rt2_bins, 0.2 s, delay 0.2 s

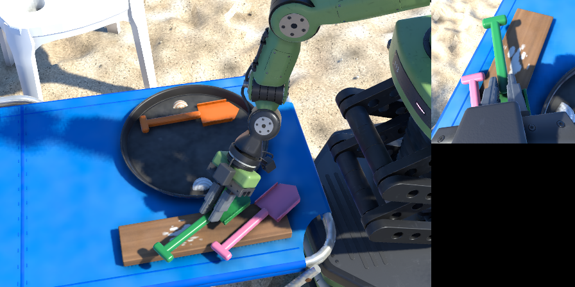R 485 -6 370, 57 33 -75, 50 -87 0, 17. Camera 661 782 1544, -15 -63 -76, -97 23 0

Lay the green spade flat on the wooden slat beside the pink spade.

0 128 128 125 128 127 129 255
